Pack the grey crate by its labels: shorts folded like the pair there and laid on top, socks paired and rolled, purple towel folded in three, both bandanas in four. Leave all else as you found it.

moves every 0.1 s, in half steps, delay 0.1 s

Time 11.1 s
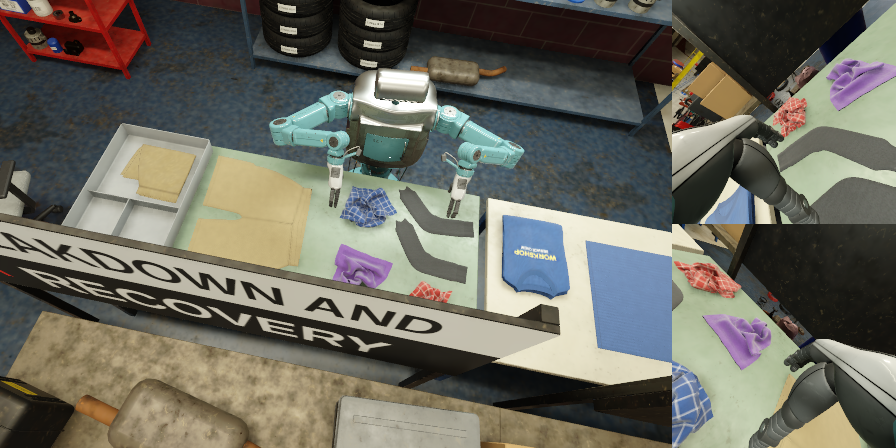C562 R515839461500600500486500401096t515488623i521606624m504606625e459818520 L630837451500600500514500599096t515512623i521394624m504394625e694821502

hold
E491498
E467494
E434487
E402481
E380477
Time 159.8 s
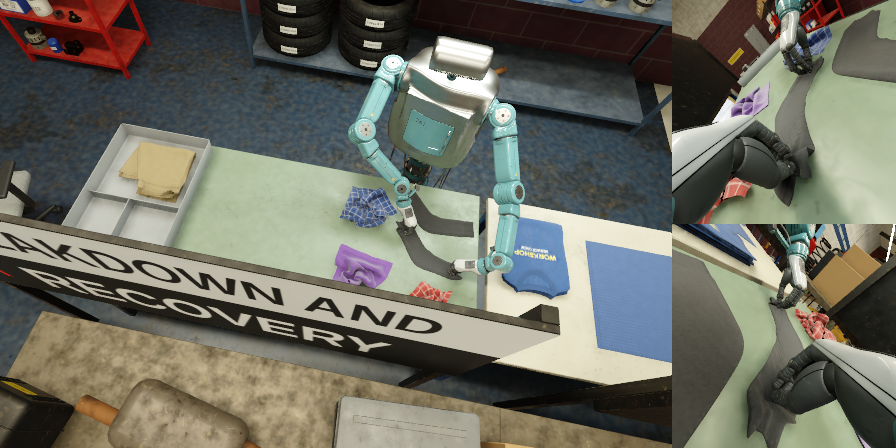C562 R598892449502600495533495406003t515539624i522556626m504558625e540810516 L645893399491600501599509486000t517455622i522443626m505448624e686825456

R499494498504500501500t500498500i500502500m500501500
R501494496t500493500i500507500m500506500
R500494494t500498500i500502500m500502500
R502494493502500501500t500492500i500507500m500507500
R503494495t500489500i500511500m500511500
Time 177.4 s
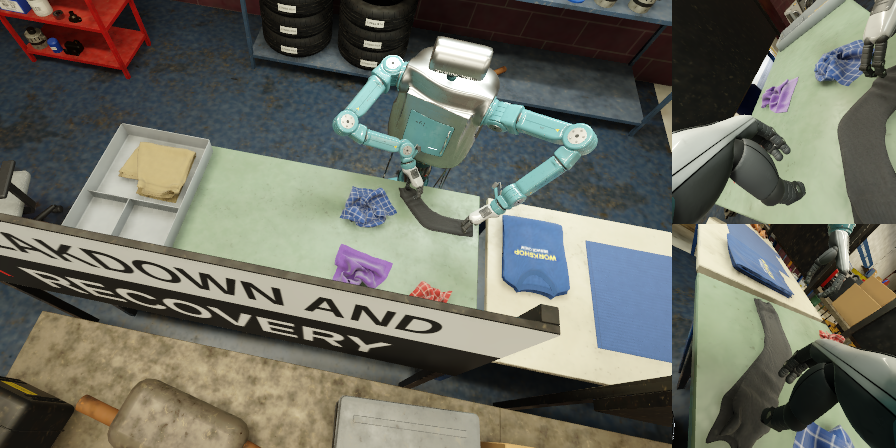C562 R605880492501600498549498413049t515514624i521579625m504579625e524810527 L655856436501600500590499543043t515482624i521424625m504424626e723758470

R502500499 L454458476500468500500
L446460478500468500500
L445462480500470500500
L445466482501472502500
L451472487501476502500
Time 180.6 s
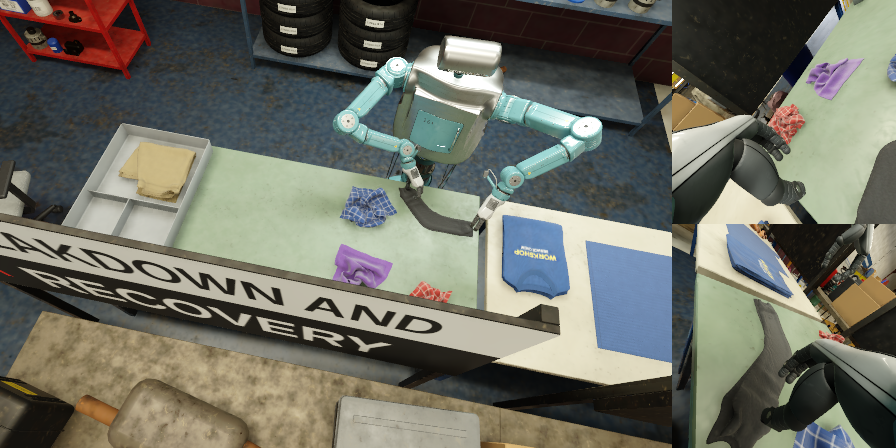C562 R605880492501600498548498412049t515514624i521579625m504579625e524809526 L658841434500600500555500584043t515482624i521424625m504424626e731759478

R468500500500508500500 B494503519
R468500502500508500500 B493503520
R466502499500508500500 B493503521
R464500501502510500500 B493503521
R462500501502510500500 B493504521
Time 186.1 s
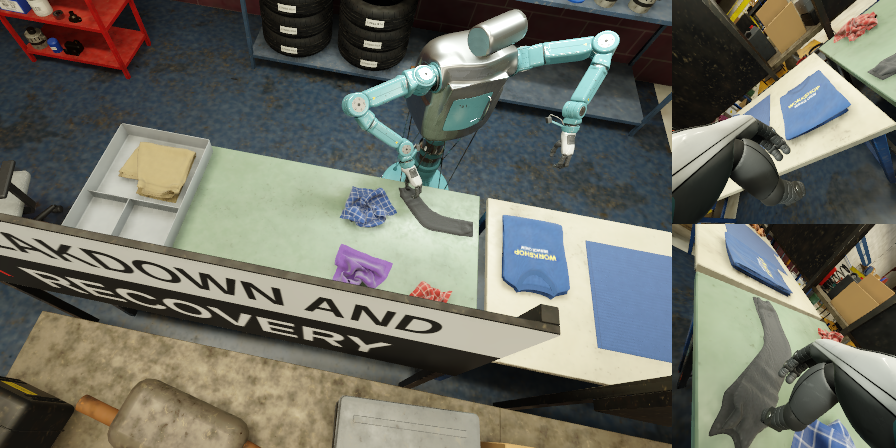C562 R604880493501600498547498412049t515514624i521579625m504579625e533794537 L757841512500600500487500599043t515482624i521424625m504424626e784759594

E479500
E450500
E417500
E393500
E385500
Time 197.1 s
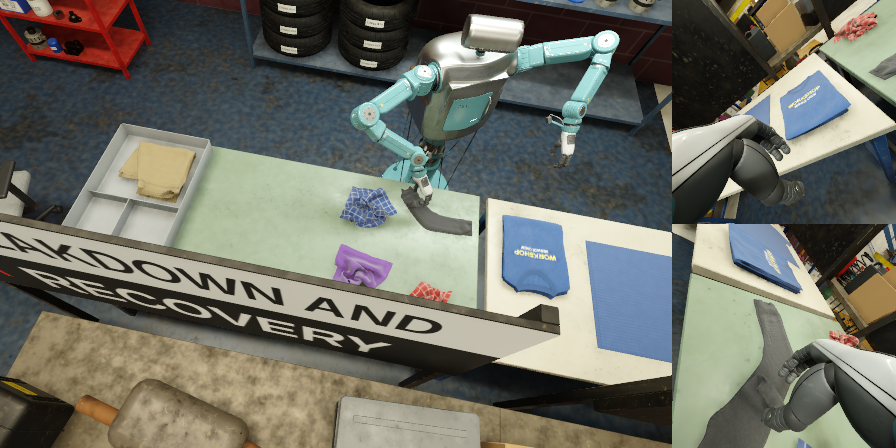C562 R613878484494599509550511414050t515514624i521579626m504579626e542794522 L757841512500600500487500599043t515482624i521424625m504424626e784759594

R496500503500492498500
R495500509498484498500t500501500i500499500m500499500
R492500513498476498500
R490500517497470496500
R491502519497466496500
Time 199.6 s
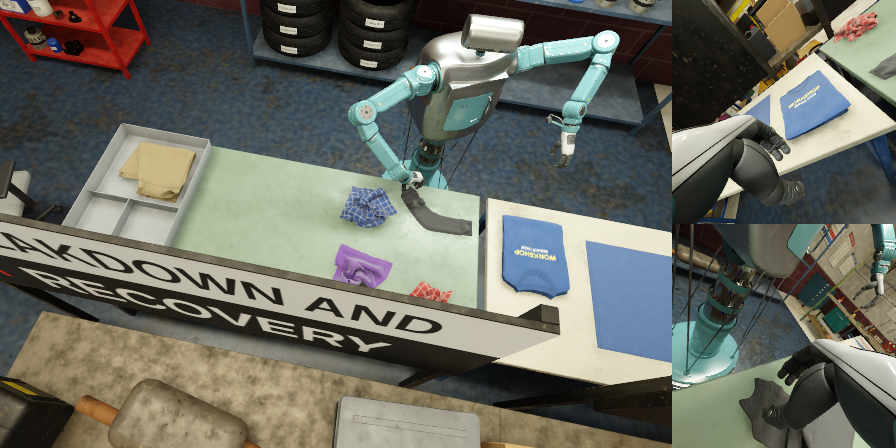C562 R605884500503600501594497535042t515518624i521575626m504575625e539794525 L757841512500600500487500599043t515482624i521424625m504424626e784759594

R500528500500488500500
R498520500500496500500
hold
hold
hold
R500504500
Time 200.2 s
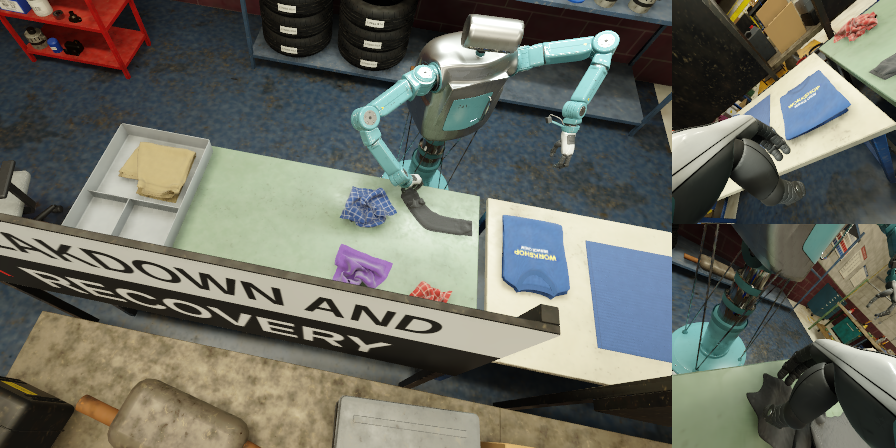C562 R605889500503600501590497543042t515518624i521575626m504575625e542796521 L757841512500600500487500599043t515482624i521424625m504424626e784759594

R500510500
R500516500
R502518500
R502516500
R500510500
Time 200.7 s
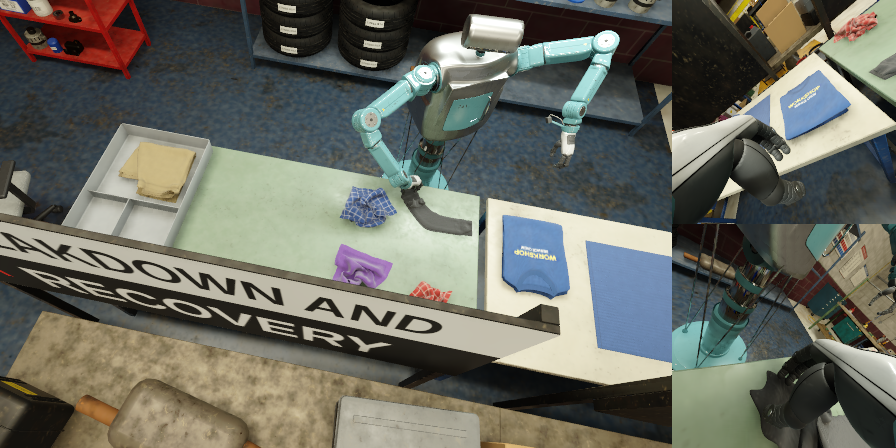C562 R605892500503600501590497543042t515518624i521575626m504575625e543798520 L757841512500600500487500599043t515482624i521424625m504424626e784759594

R498508500
R498506500
R500506500500500500500
R500504502
Rt500501500i500498500m500499500
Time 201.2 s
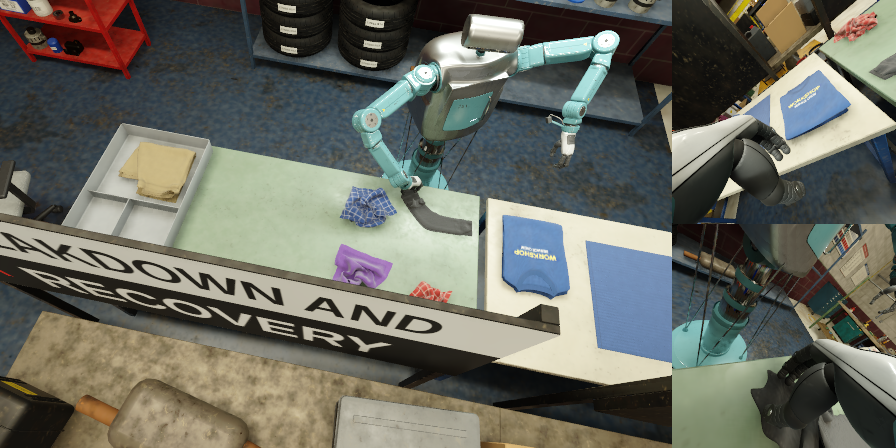C562 R605893500502600501590498543041t516519624i521575626m504575625e544798520 L757841512500600500487500599043t515482624i521424625m504424626e784759594

Rt500508499i500494499m500497499
R498504500t501514498i500490498m500495499
Rt501516497i500490498m500494499
R500504500t501512498i500492499m500494499
R500504500502500498500t500508498i500494499m500495499
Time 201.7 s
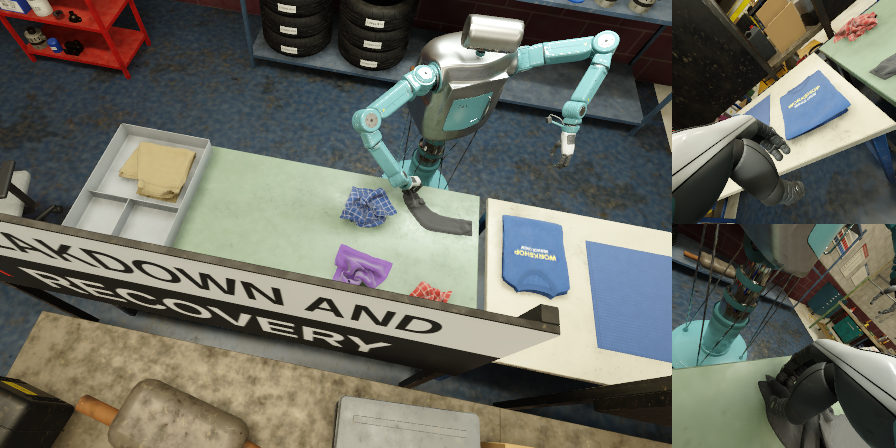C562 R605893500503600501590497543020t516532622i521565624m504569624e544798520 L757841512500600500487500599043t515482624i521424625m504424626e784759594

Rt500506499i500495499m500495499
Ri500496499m500496500
R500504500500500498500t500504499i500496499m500496500
hold
R498504500502500498500t500503500i500497500m500497500
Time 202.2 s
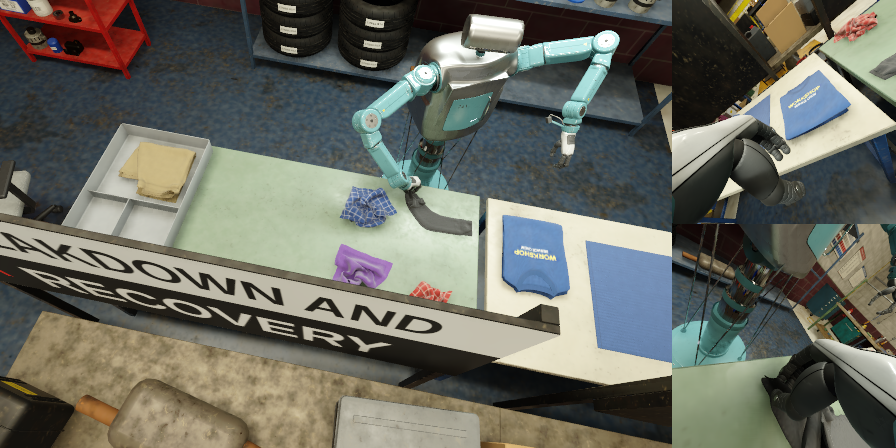C562 R605893500504600502590495543005t516540620i521558623m504562623e544799520 L757841512500600500487500599043t515482624i521424625m504424626e784759594

Rt500503500i500497500
R500504500502500498500t500503500i499496500
R500506500t500504499i499495499m500498500
R498506500502500498500m500497500
R498506500502500498500t501505499i500495499
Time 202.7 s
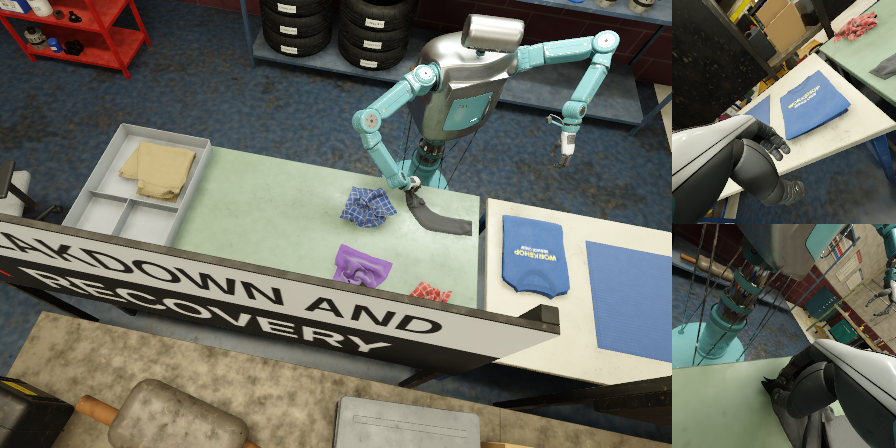C562 R605893500506600503590493543002t516541621i520557623m504559623e544799520 L757841512500600500487500599043t515482624i521424625m504424626e784759594

hold
Rm500498500
Rt501506498i500494498m500498500
Ri500493498m500498500
R498504500t501507498m500498500
hold
Rm500498500
Ri499492498
Rm500497499
Rt501508497i499492497
hold
R500500500t501509497
R500494498503500504500i500492497
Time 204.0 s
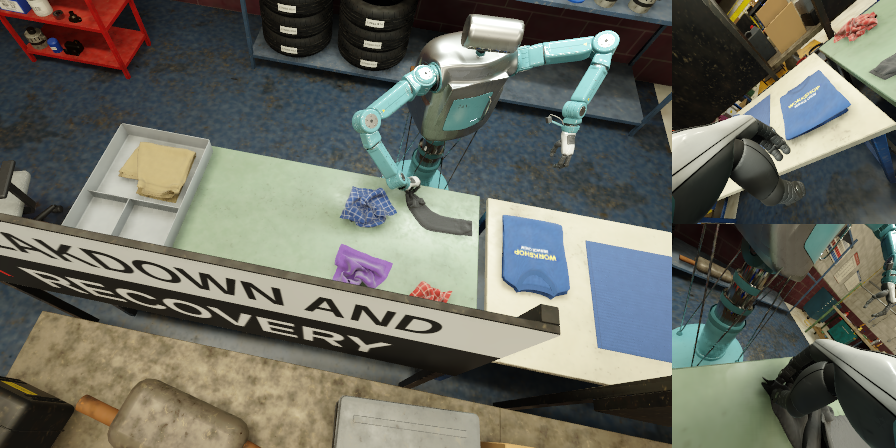C562 R605893500507600503590492543000t516541622i521556624m504556624e544799520 L757841512500600500487500599043t515482624i521424625m504424626e784759594

R501488494505500505500
R505478489505498509500
R508470485508498513500
R512470482512500515500
R511474478514500514500
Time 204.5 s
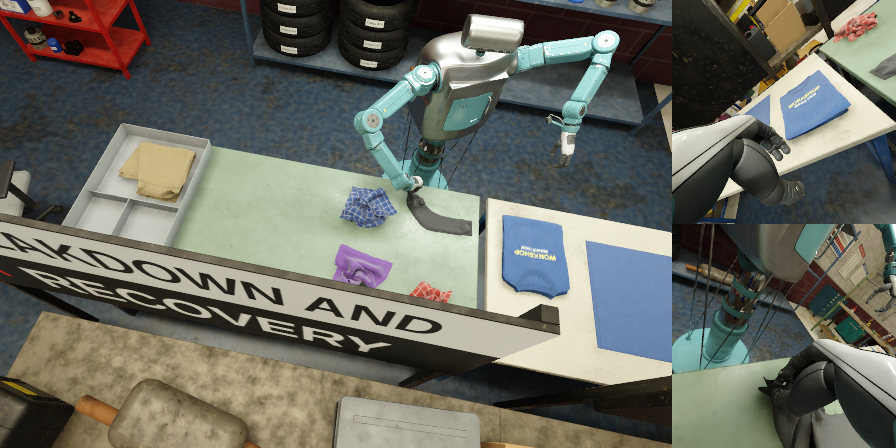C562 R606888497499600509590497543000t516541622i521556625m504555624e545797518 L757841512500600500487500599043t515482624i521424625m504424626e784759594

R513478474516500512500
R514480468518500512500
R516484466520500511500
R517488463519500509500m500498499
R517494463519500509500e559508458
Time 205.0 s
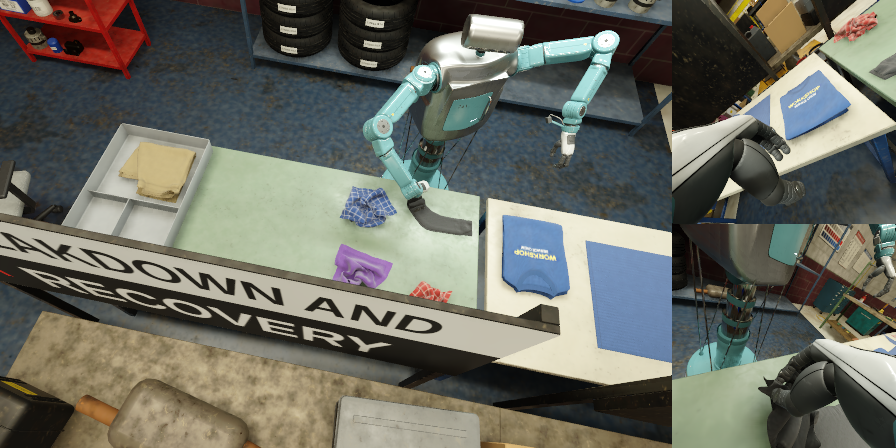C562 R609883490488596524590500543000t516541622i521556625m504555624e554797509 L757841512500600500487500599043t515482624i521424625m504424626e784759594

R518498465519500509500
R518504465519500509500
R516510466519500507500e567538473
R516514466517500508500e573546476
R516518466517500510500e583550485
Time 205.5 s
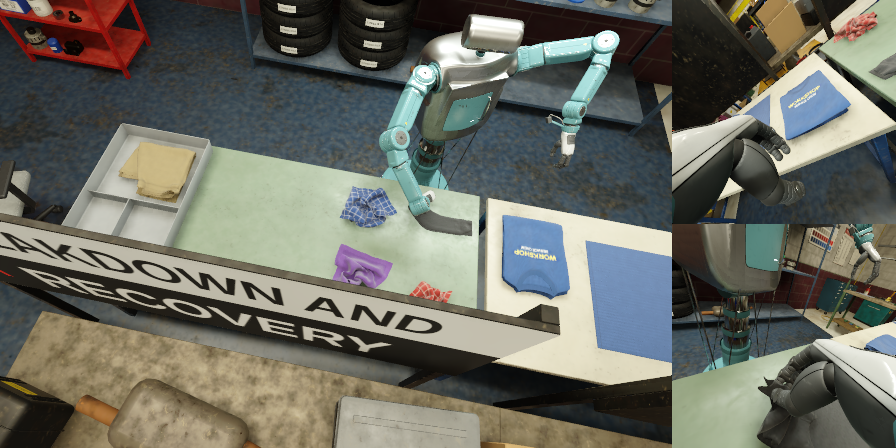C562 R613883482481589541590499543000t516541622i521556625m504555624e571802500 L757841512500600500487500599043t515482624i521424625m504424626e784759594

R514518472513500508500
R509516481509500505500
R505508489505500503500
hold
hold
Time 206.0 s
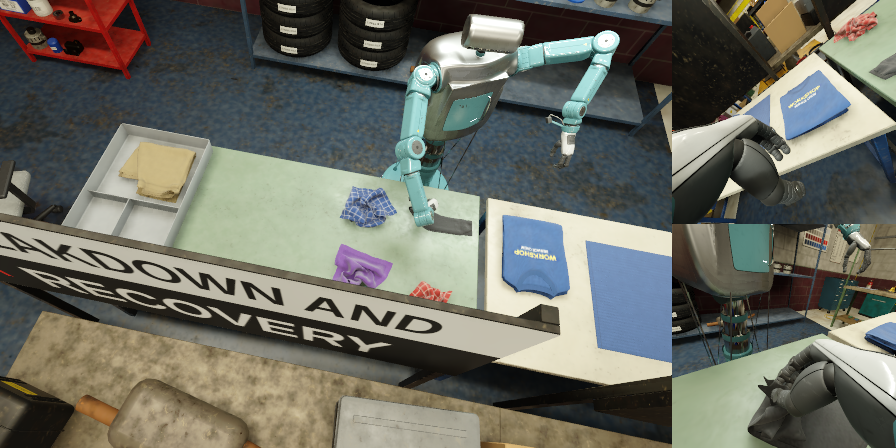C562 R616886477477584550590500543000t516541622i521556625m504555624e588813497 L757841512500600500487500599043t515482624i521424625m504424626e784759594

hold
R501504492496500499500
R504508485491500495500
R508510483489500495500
R508508485491500495500
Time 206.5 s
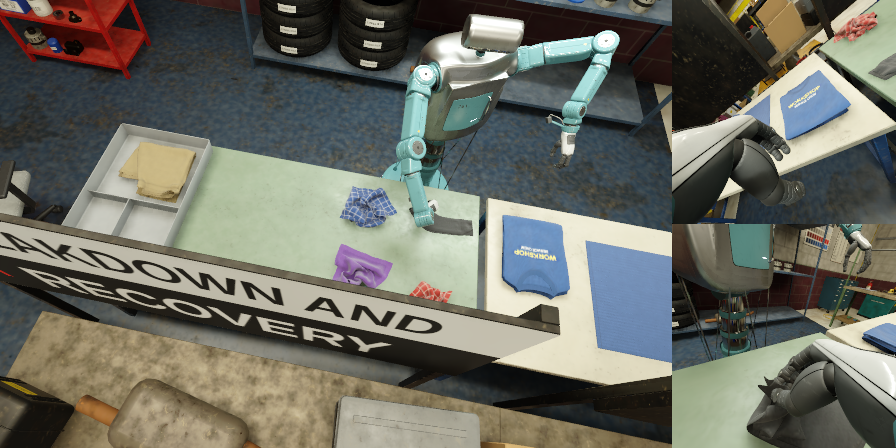C562 R616887475478586546590500543000t516541622i521556625m504555624e589813497 L757841512500600500487500599043t515482624i521424625m504424626e784759594

R505506489494500497500
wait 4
Rt500507498i499493498
Rt500501500i499497499m500501501
Rt499492502i500505501m500507502
R500500500t499490502i500507501m500508502
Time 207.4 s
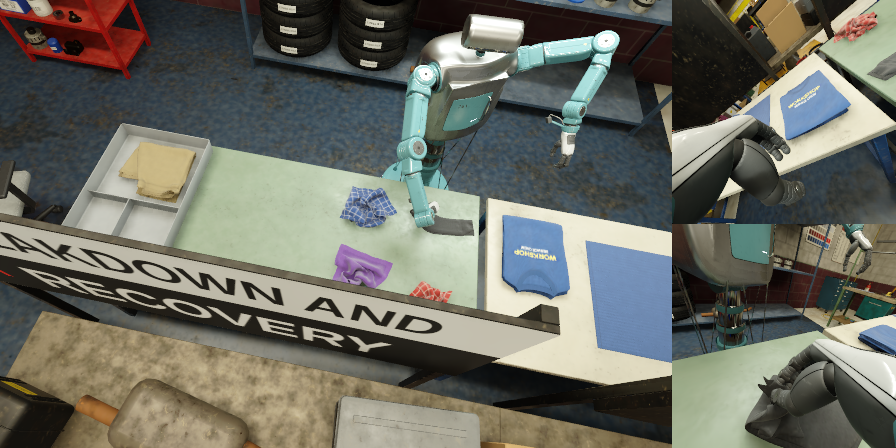C562 R617888473480588543590500543001t516540623i521556625m504555624e590813497 L757841512500600500487500599043t515482624i521424625m504424626e784759594

Rt499489501i500508500m500508501
Rt500493501i500504500m500506501
Ri500501500m501505501
hold
Rt500495500i500502500m500506500
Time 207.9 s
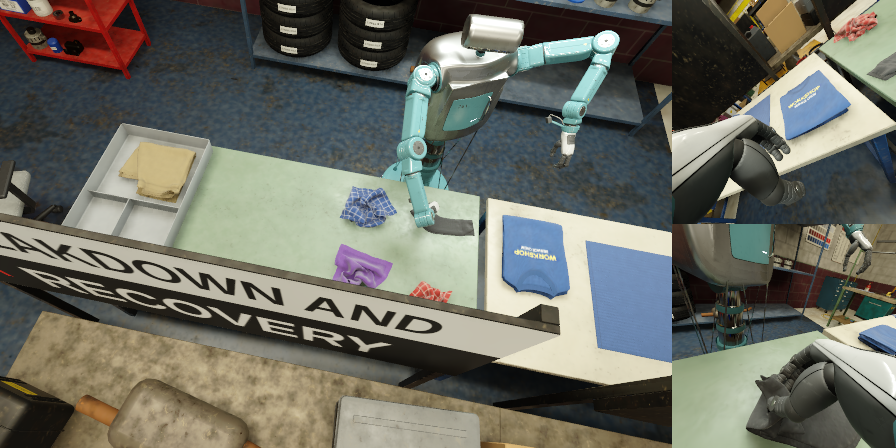C562 R617888473480588543590500543020t515529624i521564625m504564625e590813497 L757841512500600500487500599043t515482624i521424625m504424626e784759594

Ri500503500m500506500
hold
hold
Rt500496500i500504500m500506500
Rt500498500
Rm499506501
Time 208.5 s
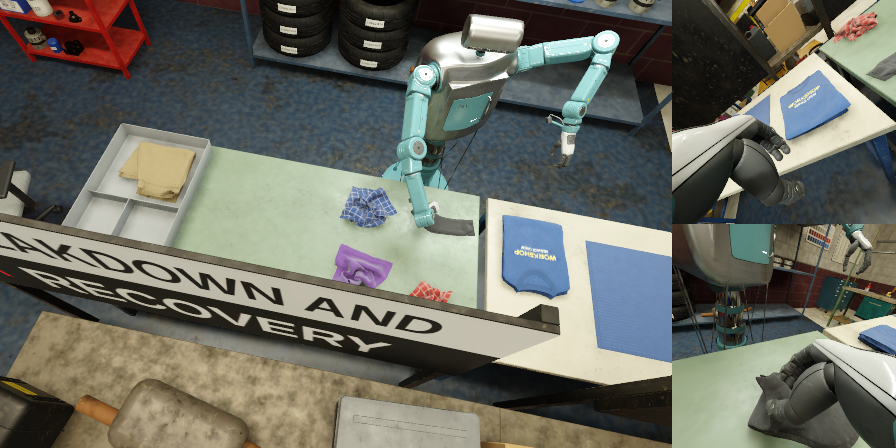C562 R617888473480588543590500543029t515525624i521567625m505570625e590813497 L757841512500600500487500599043t515482624i521424625m504424626e784759594

Rm499503501
Rt500496500i500504500m499506501
Ri500504500m500505500
hold
hold
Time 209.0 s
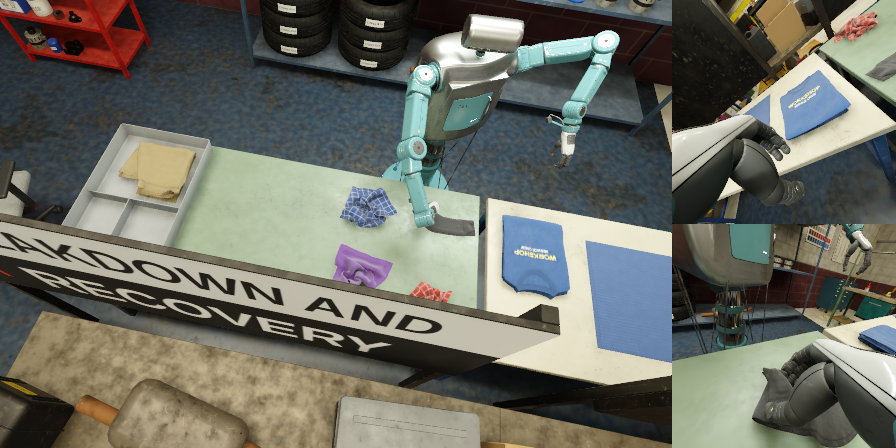C562 R617888473480588543590500543039t515521624i521573625m504577625e590813497 L757841512500600500487500599043t515482624i521424625m504424626e784759594

Rm500500501
Rm500499500
Rm500498500
Rm500498500
Rm500498500
Rm500498500
Rt500497500i500503500m500501500
R502496498496500499500
R503490494492500497500
R503484492485504496500t500495500i500505500m500505500
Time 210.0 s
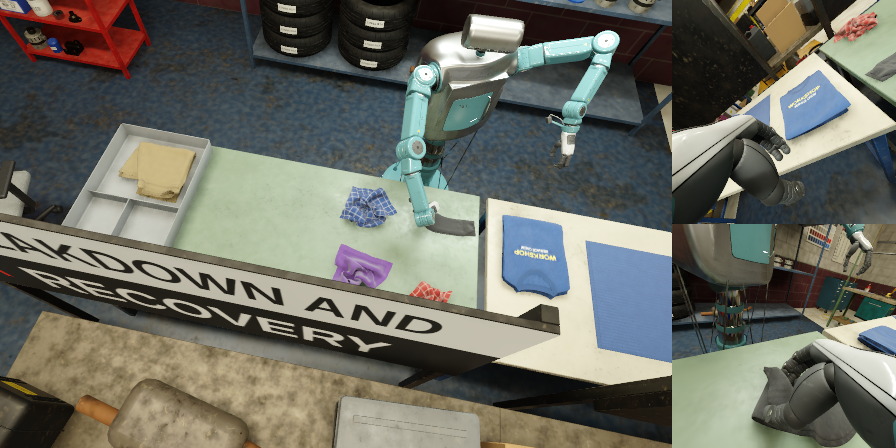C562 R617887473480589541590500543044t515517624i521576626m504577625e589813497 L757841512500600500487500599043t515482624i521424625m504424626e784759594

R503482495483510496500t500498500i500502500m500503500
R502480498484518498500t500496500i500504500m500504500
R500480500486524500500t500498500i500501500m500501500
R498480502486528502500t500497500i500502500m500502500
R499482504486528502500
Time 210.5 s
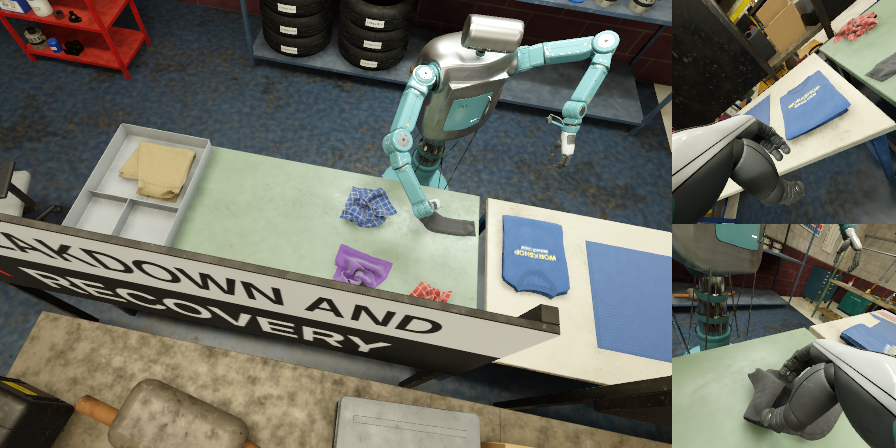C562 R618883471486594531595504530052t515513624i521580626m504581625e574805499 L757841512500600500487500599043t515482624i521424625m504424626e784759594

R497482505486528502500t500498500i500502500
R497484505488528502500i500502500m500502500
R499484504488528502500i500502500
R499486506486528502500t500498500i500502500
R497486508486528502500m500501500
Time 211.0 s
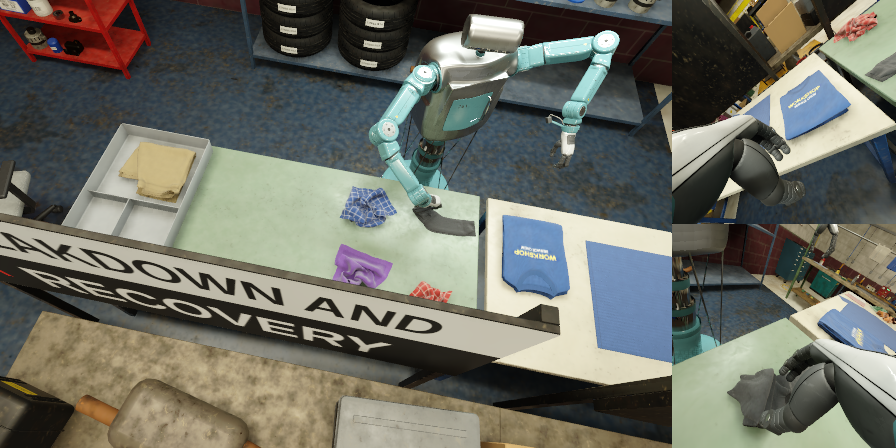C562 R618879472491597522600508503057t515511624i521583626m504583625e560798505 L757841512500600500487500599043t515482624i521424625m504424626e784759594

R495488509488526502500m500501500e465476525
R495490507490522501500
R497494506492516501500
R499498504496510501500
hold
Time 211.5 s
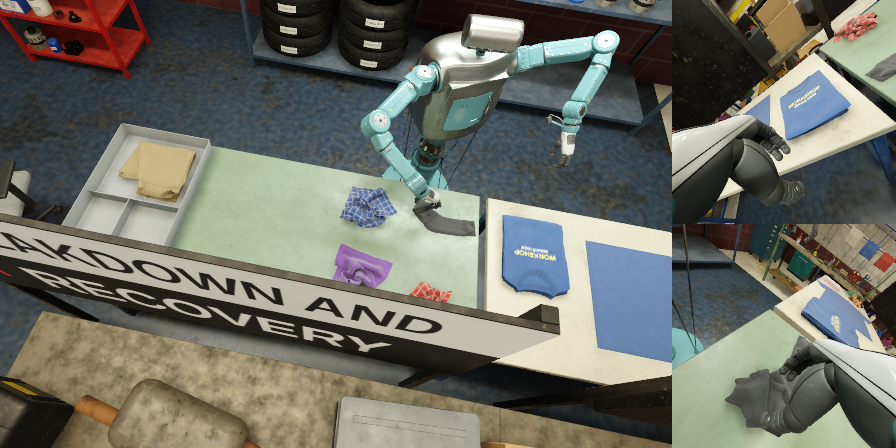C562 R617876474493599514598509483059t515509624i521584626m504584625e551793511 L757841512500600500487500599043t515482624i521424625m504424626e784759594

hold
R500500500498506498500i500501500
R500500500496512499500t500499500m500501500
R500500502494520497500i500501500
R502500502491528495500t500498500i500502500m500502500
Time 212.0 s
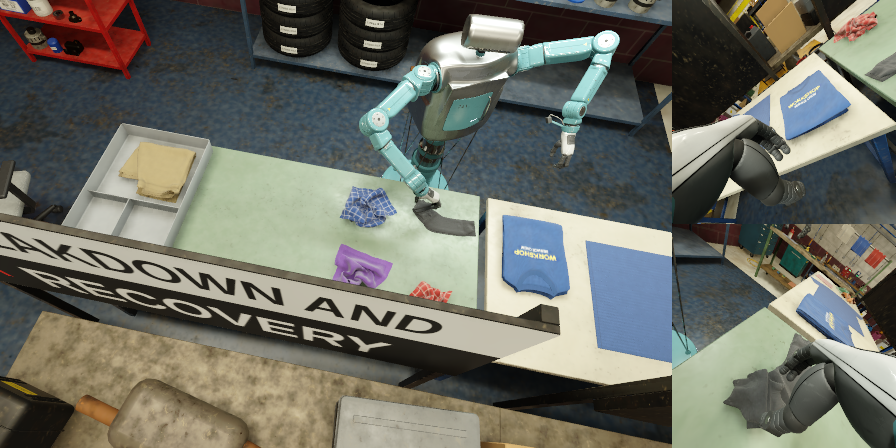C562 R617876474495599512597508476060t515509624i521585626m504585625e550793513 L757841512500600500487500599043t515482624i521424625m504424626e784759594

R501502504489530495500
R501502506489530495500t500498500m500502500
R501502506491530493500i500501500
R503500506491532493500i500501500e481510523
R501502506491532495500i500501500m500501500
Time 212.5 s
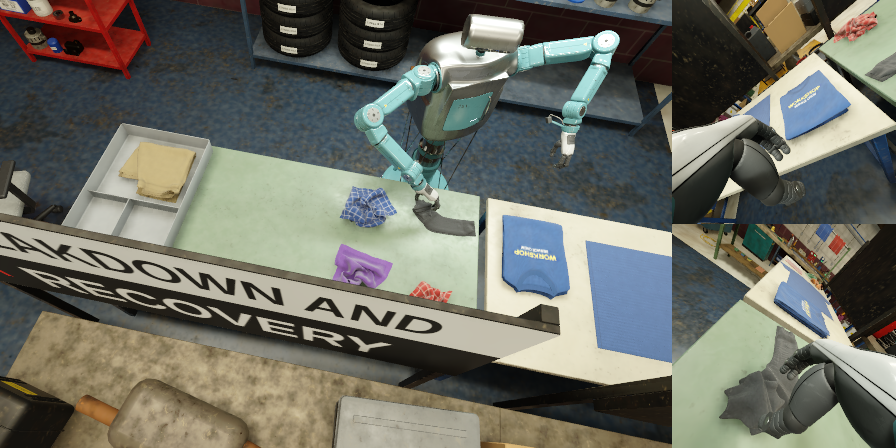C562 R618877475502600504587500450064t515507624i521586626m504587625e545791518 L757841512500600500487500599043t515482624i521424625m504424626e784759594

R501502508491530495500t500498500i500502500m500501500
R501502508489530495500m500501500
R499502508489532495500m500502500
R499502506489532493500
R499504506489532493500t500499500i500501500
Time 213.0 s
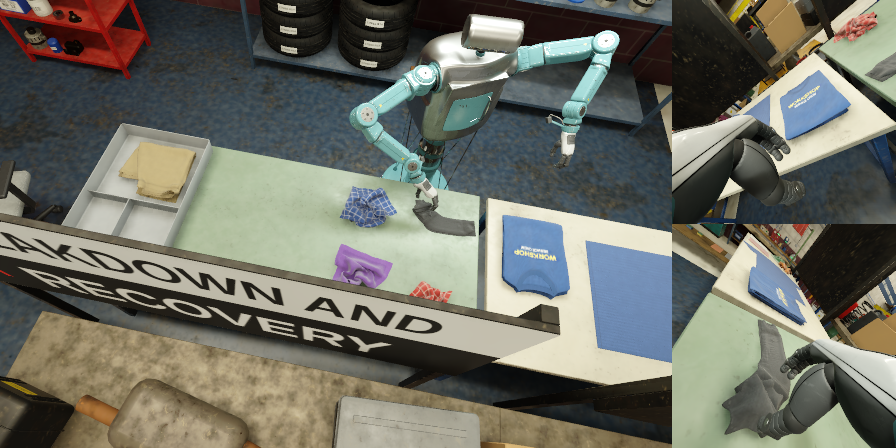C562 R618877477506600494569491429068t515505624i521588626m504588625e541796524 L757841512500600500487500599043t515482624i521424625m504424626e784759594

R501504510489530493500
R502504512487528492500
R498506516483526492500
R495508523481526491500
R494510527481526491500
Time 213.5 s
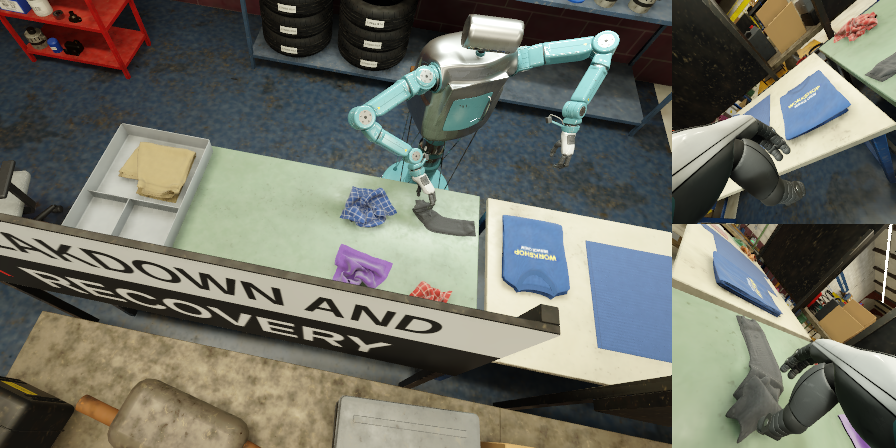C562 R618878479510597480548478415069t515505624i521589626m504589625e539801527 L757841512500600500487500599043t515482624i521424625m504424626e784759594

R493512525481524491500
R494520519483522490500
R497526510483520492500
R501536504487512496500
R502540498
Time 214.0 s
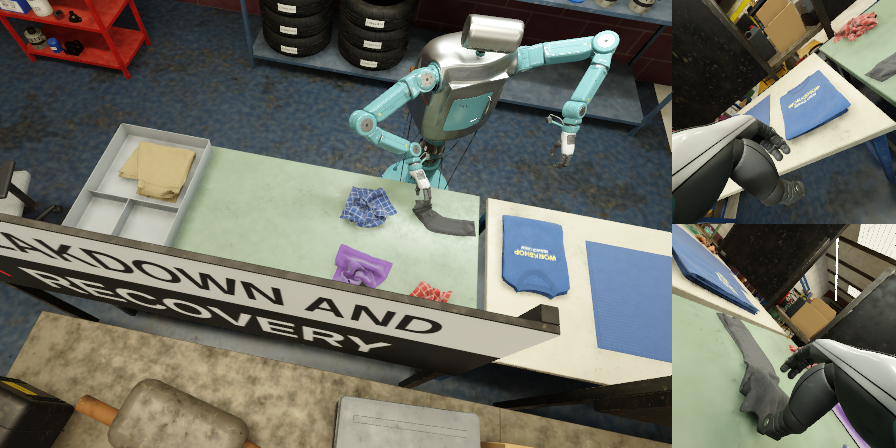C562 R616883484512592462528460412069t515505624i521589626m504589625e541809527 L757841512500600500487500599043t515482624i521424625m504424626e784759594

R501528496498500500500
hold
R500502500
hold
hold
R501500496
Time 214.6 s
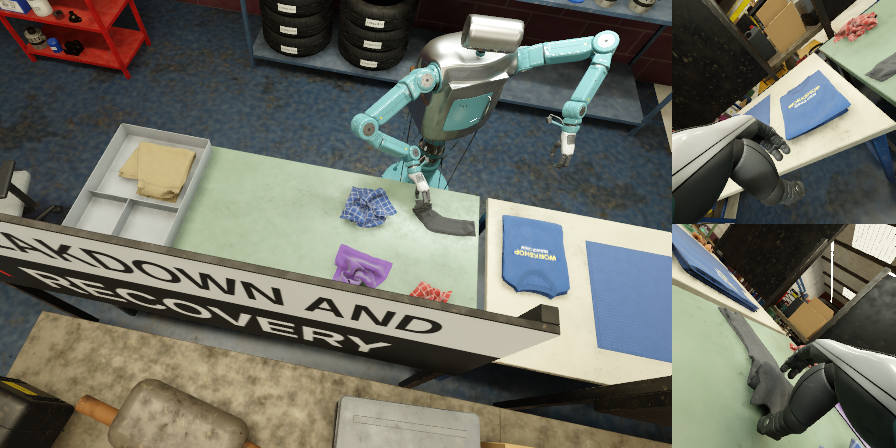C562 R617888483512591461527459413069t515505624i521589626m504589625e544813526 L757841512500600500487500599043t515482624i521424625m504424626e784759594

R503500492
R504498485
R506496481502502500500
R505494479
R505492479
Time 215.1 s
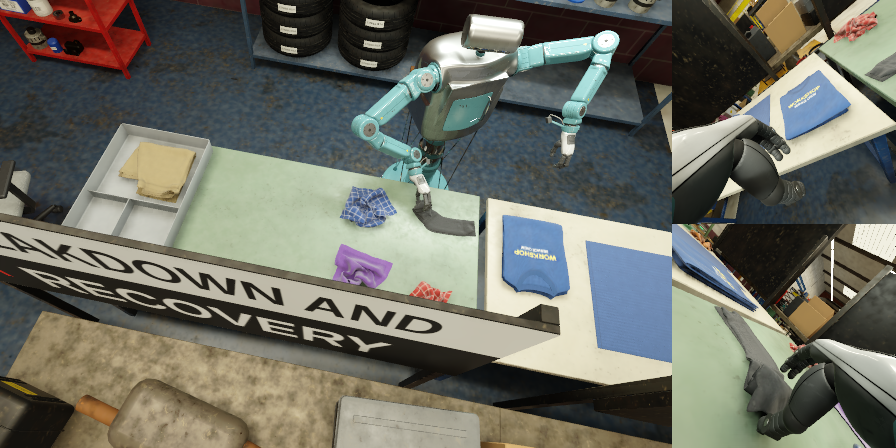C562 R618887480512591461526460412069t515505624i521589626m504589625e544813525 L757841512500600500487500599043t515482624i521424625m504424626e784759594

R506492481e505492489
R506490483502500500500
R506488481
R506488481502500500500
R506490481502500502500
